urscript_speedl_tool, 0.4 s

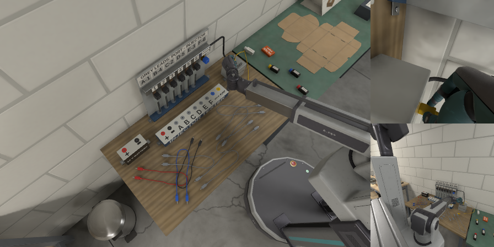R 272 1050 903, 61 40 68, -72 -8 69, 0, tips 14 40 121, 16 62 122, 7 32 70, -8 29 64, -17 31 56. Base. Camera 1949, -2 90 43, 100 2 0

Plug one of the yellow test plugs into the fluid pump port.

speedl(in_tool([0.009, -0.004, 0.000, 0.00, 0.00, 0.00]), a=5)
rq_move(255)
set_thumb([0.005, 0.000, 0.002])
set_index([0.000, 0.000, 0.000])
set_middle([0.000, 0.000, 0.000])
set_ring([-0.002, -0.001, -0.003])
set_little([0.000, 0.000, 0.000])
set_base([0.000, 0.000, 0.000])
